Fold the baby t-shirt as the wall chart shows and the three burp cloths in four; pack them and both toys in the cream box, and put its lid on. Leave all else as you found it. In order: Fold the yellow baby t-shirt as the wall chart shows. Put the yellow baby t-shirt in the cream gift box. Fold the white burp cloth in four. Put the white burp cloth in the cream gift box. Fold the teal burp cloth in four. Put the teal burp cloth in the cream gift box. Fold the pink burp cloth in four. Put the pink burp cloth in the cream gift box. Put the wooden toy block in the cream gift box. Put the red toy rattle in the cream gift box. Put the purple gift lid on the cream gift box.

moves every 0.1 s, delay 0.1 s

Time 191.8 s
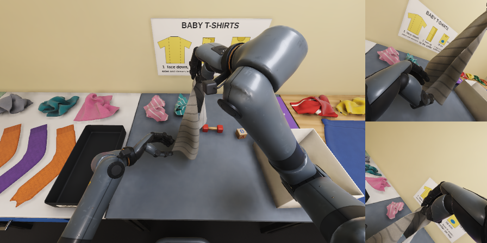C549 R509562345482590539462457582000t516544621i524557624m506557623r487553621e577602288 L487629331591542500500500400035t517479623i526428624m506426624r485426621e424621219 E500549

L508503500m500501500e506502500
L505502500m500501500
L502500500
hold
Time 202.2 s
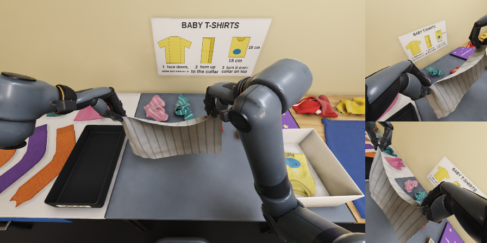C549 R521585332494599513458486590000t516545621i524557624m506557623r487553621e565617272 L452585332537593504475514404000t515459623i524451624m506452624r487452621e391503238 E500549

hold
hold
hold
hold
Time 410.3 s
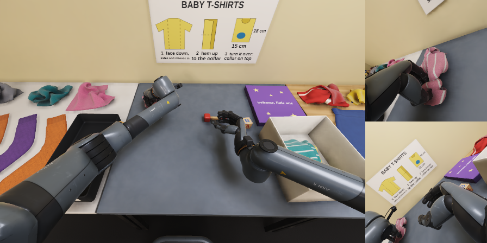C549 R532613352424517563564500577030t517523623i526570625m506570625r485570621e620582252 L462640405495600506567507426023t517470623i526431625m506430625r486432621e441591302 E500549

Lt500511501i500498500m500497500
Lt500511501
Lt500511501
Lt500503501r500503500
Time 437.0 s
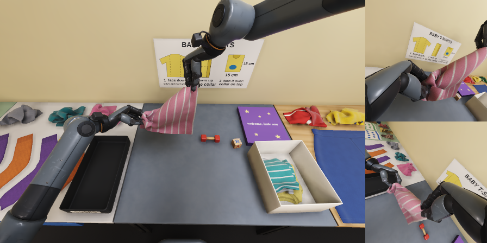C549 R506580360498597475447520582000t515538624i524550625m506551626r487548621e572494288 L461618355585552499497502400000t518456621i525439625m506440625r487447621e401612243 E500549

R495495500505495491500 L511510500498498497500
R496496500504497493500 L509507499499498498500
R498497500503498495500 L507504499499499498500
L504502500
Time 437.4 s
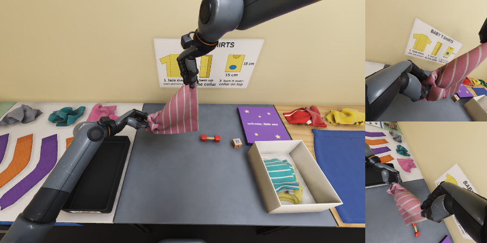C549 R504579360511598482444521580000t515538624i524550625m506551626r487548621e564490286 L465622355588548500500500400000t518456621i525439625m506440625r487447621e405614242 E500549

R500499500
hold
hold
hold
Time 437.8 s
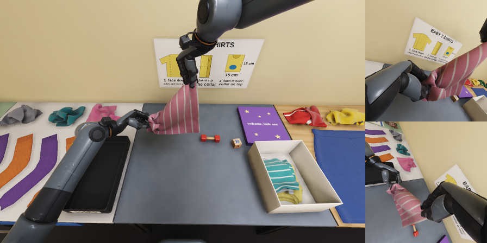C549 R504578360512598483444521580000t515538624i524550625m506551626r487548621e563490286 L466623355588547500500499400000t518456621i525439625m506440625r487447621e405615242 E500549

hold
hold
hold
hold
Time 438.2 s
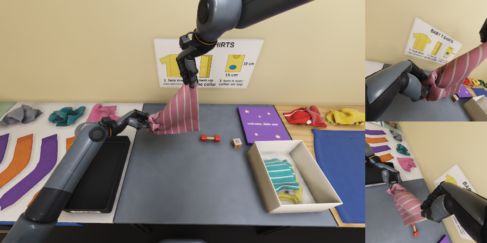C549 R504578360512598483444521580000t515538624i524550625m506551626r487548621e563490286 L466623355588547500500500400000t518456621i525439625m506440625r487447621e405615242 E500549

hold
hold
Lt503477488i498520492m500510495r500499500
Lt501492496i499509496m500501498r499491501
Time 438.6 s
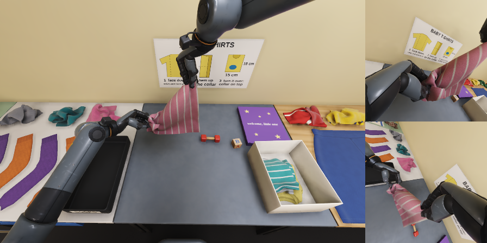C549 R504578360512598483444521580000t515538624i524550625m506551626r487548621e563490286 L466623355588547500500500400000t518456621i525439625m506440625r487447621e405615242 E500549

Lt499516502i501491499m500488499r498479501
Lt499530503i502482500m500482500r498477500
Lt499532502i502479500m500482500
Lt499518501i501488500m500491500r499491499
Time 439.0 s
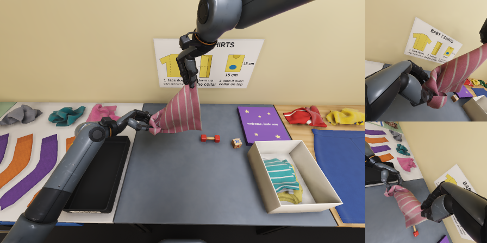C549 R504578360512598483444521580000t515538624i524550625m506551626r487548621e563490286 L466623355588547500500500400042t517481624i526423625m506423625r485424621e405615242 E500549

Lt500506500i500497500
Lr500498500
Lt500499500
hold
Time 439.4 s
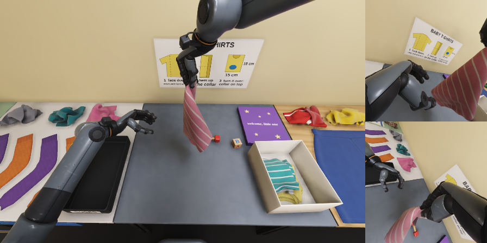C549 R504578360512598483444521580000t515538624i524550625m506551626r487548621e563490286 L466623355588547500500500400051t517487624i527420625m506420625r484420621e405615242 E500549

hold
hold
hold
hold
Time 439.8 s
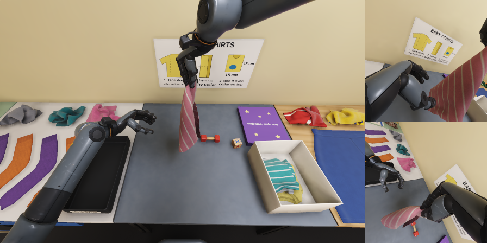C549 R504578360512598483444521580000t515538624i524550625m506551626r487548621e563490286 L466623355588547500500500400050t517487624i527420625m506420625r484419621e405615242 E500549

L499501499
L497502499
L494504498
L492506498
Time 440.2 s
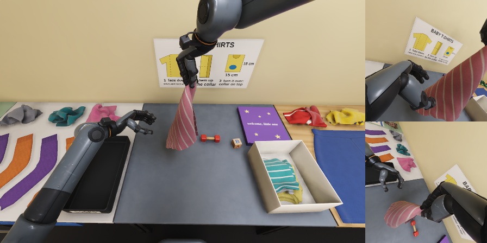C549 R504578360512598483444521580000t515538624i524550625m506551626r487548621e563490286 L465623355588547500500500400050t517487624i527420625m506420625r484419621e405615242 E500549

L490507497
L489508497
L489508497
L490508498
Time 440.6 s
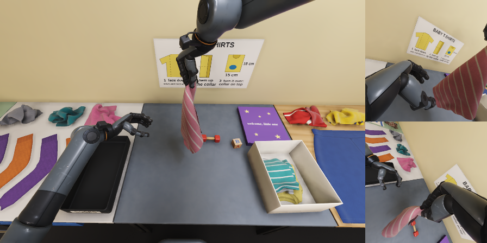C549 R504578360512598483444521580000t515538624i524550625m506551626r487548621e563490286 L461626353588547500500500400050t517487624i527420625m506420625r484419621e404614240 E500549

L491508498
L492507498
L494505498
L496503498
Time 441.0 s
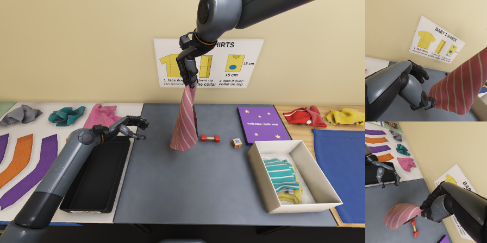C549 R504578360512598483444521580000t515538624i524550625m506551626r487548621e563490286 L457630353588547500500500400050t517487624i527420625m506420625r484419621e403614238 E500549

L498501499
hold
hold
hold
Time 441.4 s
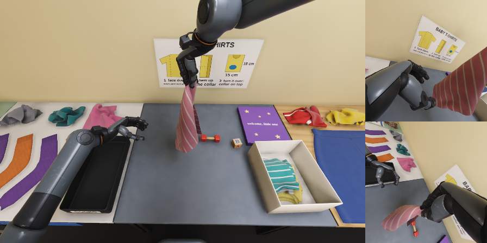C549 R504578360512598483444521580000t515538624i524550625m506551626r487548621e563490286 L456630352588547500500500400050t517487624i527420625m506420625r484419621e403614238 E500549

hold
hold
hold
hold
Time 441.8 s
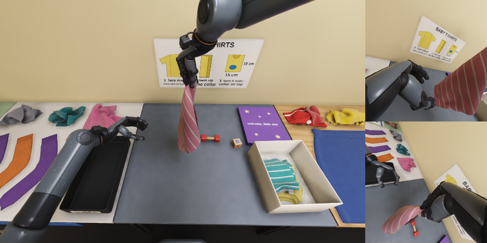C549 R504578360512598483444521580000t515538624i524550625m506551626r487548621e563490286 L456630352588547500500500400050t517487624i527420625m506420625r484419621e403614238 E500549

L500500500
hold
hold
hold
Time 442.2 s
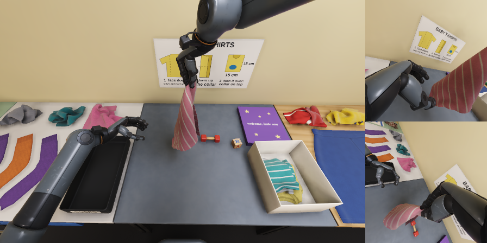C549 R504578360512598483444521580000t515538624i524550625m506551626r487548621e563490286 L456630352588547500500500400050t517487624i527420625m506420625r484419621e403614238 E500549

hold
hold
hold
hold
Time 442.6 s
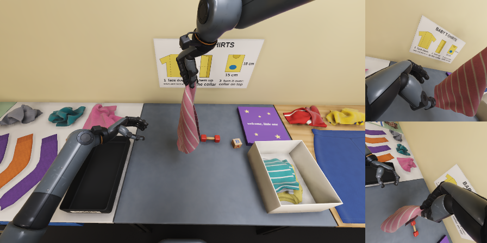C549 R504578360512598483444521580000t515538624i524550625m506551626r487548621e563490286 L456630352588547500500500400050t517487624i527420625m506420625r484419621e403614238 E500549

hold
hold
hold
hold
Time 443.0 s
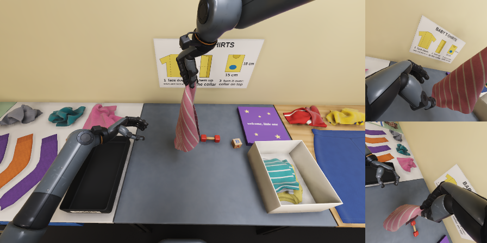C549 R504578360512598483444521580000t515538624i524550625m506551626r487548621e563490286 L456630352588547500500500400050t517487624i527420625m506420625r484419621e403614238 E500549

hold
hold
hold
hold
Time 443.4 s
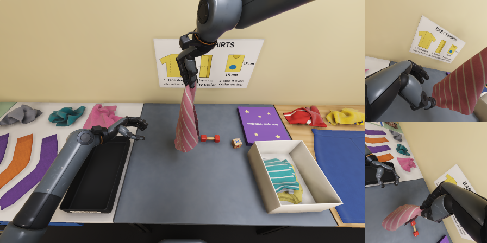C549 R504578360512598483444521580000t515538624i524550625m506551626r487548621e563490286 L456630352588547500500500400050t517487624i527420625m506420625r484419621e403614238 E500549

hold
hold
hold
hold
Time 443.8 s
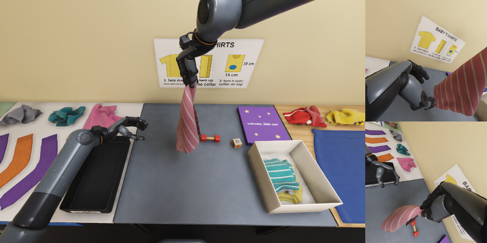C549 R504578360512598483444521580000t515538624i524550625m506551626r487548621e563490286 L456630352588547500500500400050t517487624i527420625m506420625r484419621e403614238 E500549

hold
hold
hold
hold
